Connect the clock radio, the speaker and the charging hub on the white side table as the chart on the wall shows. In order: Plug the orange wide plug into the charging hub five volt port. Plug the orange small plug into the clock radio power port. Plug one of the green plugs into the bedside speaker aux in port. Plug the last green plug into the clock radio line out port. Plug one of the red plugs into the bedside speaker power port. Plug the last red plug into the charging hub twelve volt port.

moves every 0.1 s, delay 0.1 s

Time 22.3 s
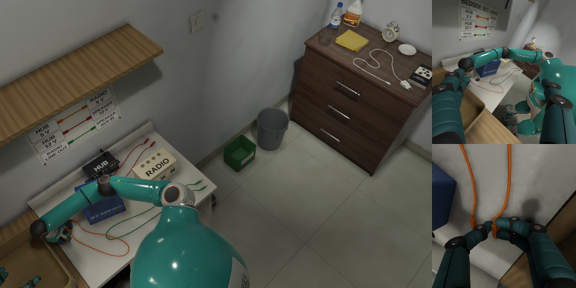C554 R336888414506594533462533414003t500474647i512495636m488495636e393825438 L351788334534531589591466477126t500575645i512426647m488426647e371828258

Rt500519496i500499499
R499502499t500521494i500497498m500496498
Rt500524490i500495497m500493496
Rt500525489i500492495m500490494
R500503499499500500500i500489494m500488493
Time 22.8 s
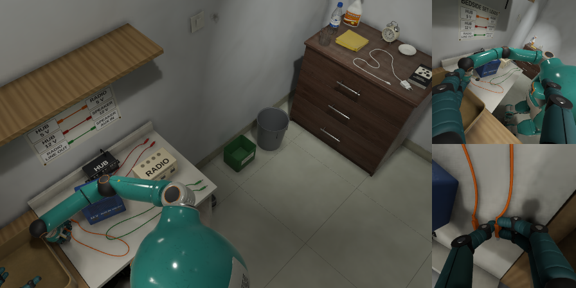C554 R336888414506594533462533414001t500480648i512497637m488498638e393825438 L351788334534531589591466477126t500575645i512426647m488426647e371828258

hold
hold
R500500499t500506497i500497498m500496498
R500496499t500510494i500495496m500493496e499494502
R500489499t500513493i500493495m500490494
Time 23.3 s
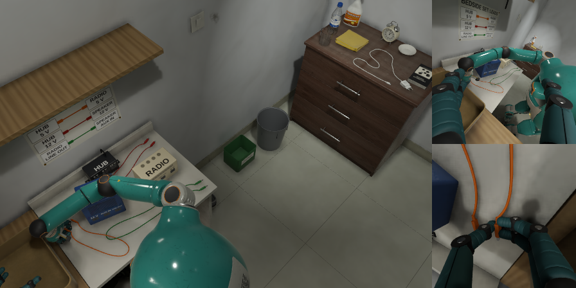C554 R336888414507594533462533414001t500479648i512497638m488498638e393825438 L351788334534531589591466477126t500575645i512426647m488426647e371828258

R500483500t500517492i500491494m500488493
R500483501t500523490i500490494m500488493
R500486500t500525489i500488493m500488493
R500492499
R500497500
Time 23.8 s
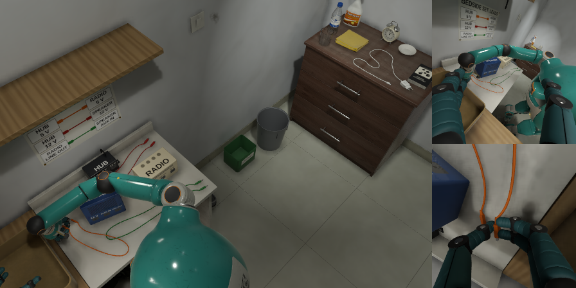C554 R336881414506594532462532414001t500478646i512496636m488497637e392820440 L351788334534531589591466477126t500575645i512426647m488426647e371828258

hold
hold
hold
R503499498499499500500
R507497497497499501500
R513494495494498502500
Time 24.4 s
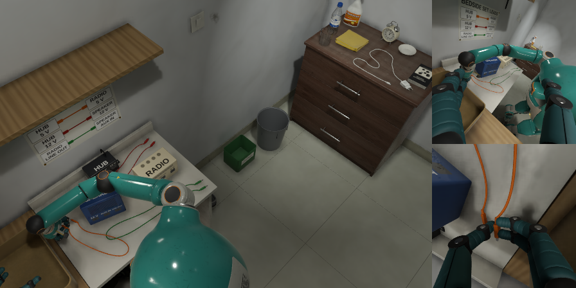C554 R337879413506595532462532413001t500478646i512496637m488497637e393820440 L351788334534531589591466477126t500575645i512426647m488426647e371828258

R518492493491496503500
R525490490488495505500
R530488488486494506500
R533487487485493506500
R535486486484493506500
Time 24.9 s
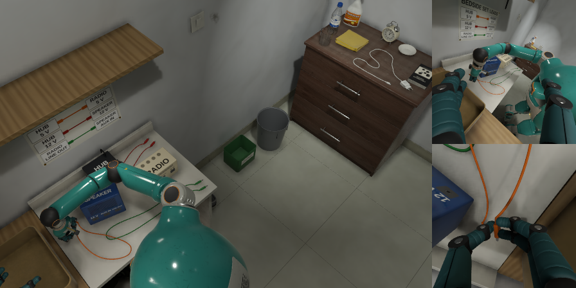C554 R347875408497599514467513406001t500478646i512496637m488497637e400822455 L351788334534531589591466477126t500575645i512426647m488426647e371828258

R536487487482493507500
R536487490481493507500
R538488495478492508500e546505539
R539489499476492508500
R540490505474492508500
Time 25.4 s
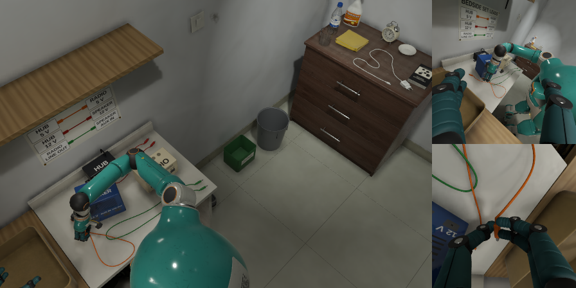C554 R366867402483596479481476405001t500478646i512496637m488497637e419825474 L351788334534531589591466477126t500575645i512426647m488426647e371828258

R540490510474493508500
R539490516476495507500
R537490520480496506500e576470522
R532491521486498504500e563460514
R527492521492500502500e549460506
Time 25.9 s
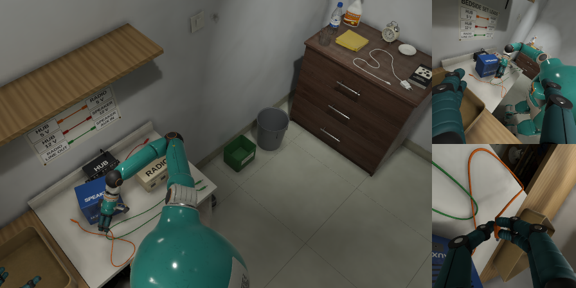C554 R388861408475575439497436423001t500478646i512496637m488497637e459819492 L351788334534531589591466477126t500575645i512426647m488426647e371828258

R522493520495501500500e538459502
R518494517496500500500e527463498 Le500500500
R515496514498500499500e522476497
R514496512499500499500e522494497
R514496513499500499500e526511498
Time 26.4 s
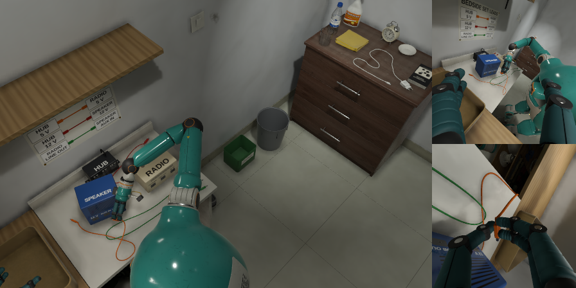C554 R399857418473568432498429429001t500478646i512496637m488497637e478800493 L351788334534531589591466477126t500575645i512426647m488426647e371828258

R514495516498501499500e530524497 Le500499500
R518492524498502499500e538530494
R521492533499503497500
R517491539499504496500
R509493541498504494500
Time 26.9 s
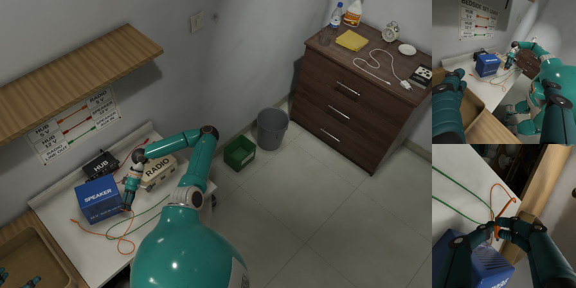C554 R408854430472567431494428431001t500478646i512496637m488497637e496811490 L351788334534531589591466477126t500575645i512426647m488426647e371828258

R500495543498504492500t500511499i500498499m500496498e502497500
R493496545499505491500t500516497i500497497m500494496e491487504
R489497546499506490500t500517496i500495496m500492495
R486498545499506491500t500521493i500493495m500490493
R482499542499507493500t500524490i500490494m500487491
